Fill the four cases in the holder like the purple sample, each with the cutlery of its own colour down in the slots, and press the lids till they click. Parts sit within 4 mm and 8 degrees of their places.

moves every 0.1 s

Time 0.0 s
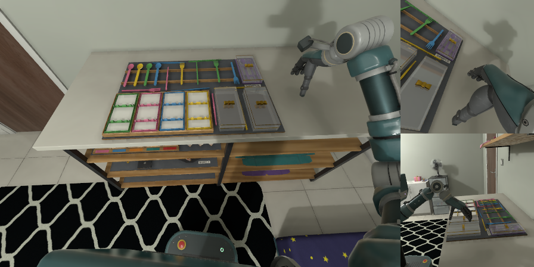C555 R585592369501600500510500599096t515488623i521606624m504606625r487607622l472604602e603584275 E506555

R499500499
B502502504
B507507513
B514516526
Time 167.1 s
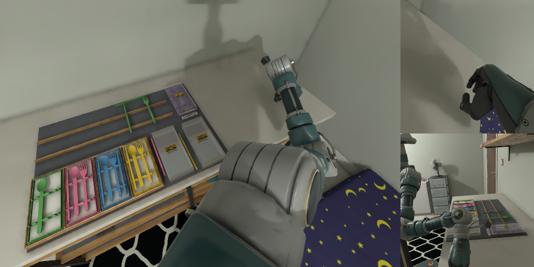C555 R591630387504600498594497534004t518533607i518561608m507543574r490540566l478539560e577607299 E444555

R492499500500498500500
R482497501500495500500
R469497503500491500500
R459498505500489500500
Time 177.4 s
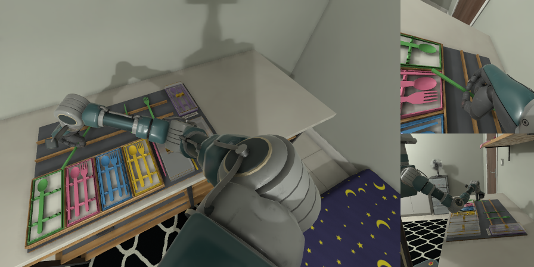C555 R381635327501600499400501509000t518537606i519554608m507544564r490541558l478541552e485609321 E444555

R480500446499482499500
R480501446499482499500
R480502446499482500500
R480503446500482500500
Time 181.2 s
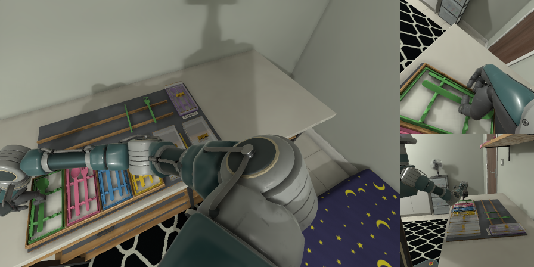C555 R363642280505600499408504461011t518527606i518563608m507544574r490541563l478539558e463604303 E444555

R525487537t500502500r500500502
R530491544499499501500t500505499
R533494548r500500502
R533495550500499501500t500503500
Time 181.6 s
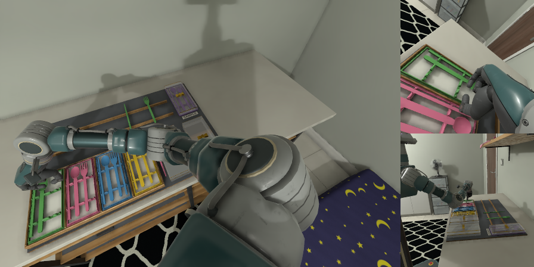C555 R374638296503600498408502460008t518530606i518563608m507544574r490541565l478539559e474606315 E444555

R533496549r500499501
R533498549500500501500
R533499549500499501500
R533500549500499501500
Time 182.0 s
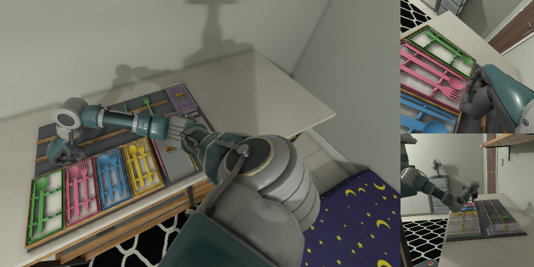C555 R386636314501600499408500460006t518532606i518563608m507544574r490540566l478539559e487606325 E444555

R533499549
R533500549500500501500
R533501549
R533502549500499501500
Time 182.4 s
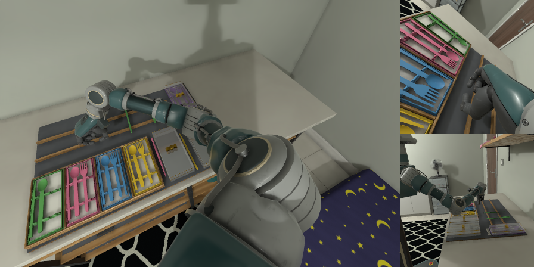C555 R401636337499600499409499459006t518532606i518563608m507544574r490540566l478539559e499604331 E444555

R533501549500499501500
R533502549500499501500
R533502549500500501500
R533503549500500501500
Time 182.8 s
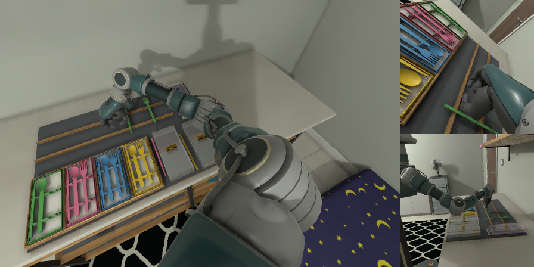C555 R414637358498600498409497458006t518532606i518563608m507544574r490540566l478539559e507600336 E444555

R533503549500499501500
R532504549500499501500
R531505545500499501500
R527505540
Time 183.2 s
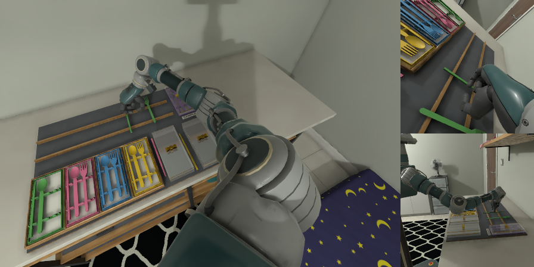C555 R425638375496600498410496457006t518532606i518563608m507544574r490540566l478539559e510596339 E444555

R522505531
R516506522
R510506513501500500500
hold
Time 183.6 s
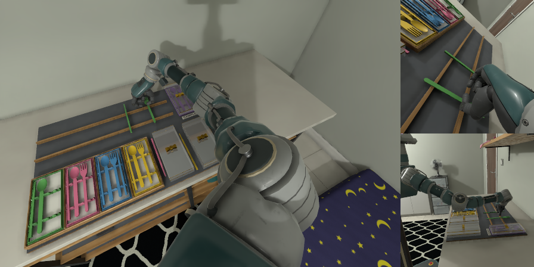C555 R434640388496600497410495456006t518532606i518563608m507544574r490540566l478539559e508592340 E444555

hold
R500500498500500500500
hold
hold
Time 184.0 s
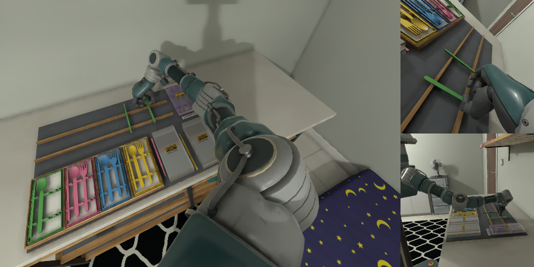C555 R434641389495600497410495456006t518532606i518563608m507544574r490540566l478539559e507592340 E444555

R503501503
R505502506
R505502505
hold
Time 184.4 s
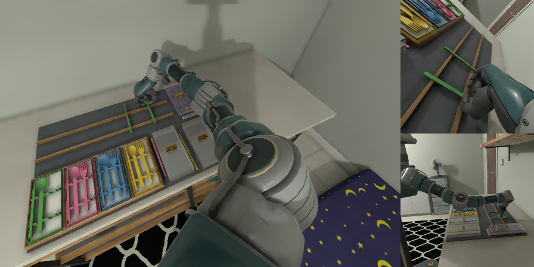C555 R435641391495600497410495457006t518532606i518563608m507544574r490540566l478539559e506591341 E444555

hold
hold
R501506498
R501513498
R500516498
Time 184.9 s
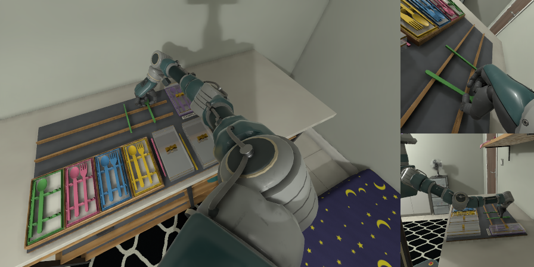C555 R436644391496600497410495456006t518532606i518563608m507544574r490540566l478539559e506592340 E444555

R500514498
R500510499
R501507498
hold
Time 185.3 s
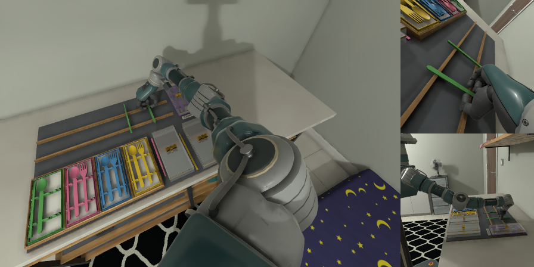C555 R436648391496600497410495457006t518532606i518563608m507544574r490540566l478539559e504592340 E444555

hold
hold
hold
Rt500502500i500497500
Rt500504500i501495500
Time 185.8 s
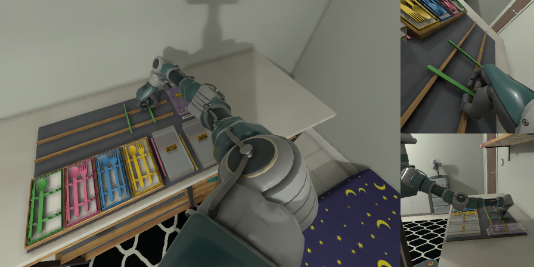C555 R436648391496600497410495457005t518533607i518561608m507544574r490540566l478539559e504592340 E444555

Ri501495500
Rt500503500i501495500
Ri500495500
Rt500498499i500499499
